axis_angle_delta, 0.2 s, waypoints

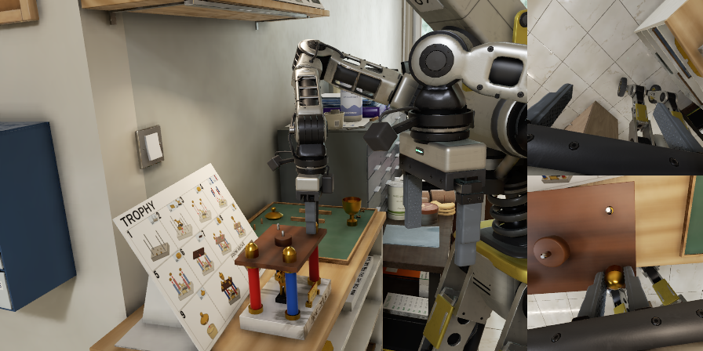R 382 -90 166, 2 -1 -100, -42 -91 0, 24. L 342 344 305, 0 0 -100, 0 -100 0, 110. Base. Camera 629 843 535, -15 -96 -25, -98 17 -6

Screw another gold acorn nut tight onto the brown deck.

right position: 0.1 -0.1 0.0; rotation: 0.00 0.00 -1.00 27.5; gripper: 2.0
left position: 0.0 0.0 0.0
base: 0.0 0.0 0.0
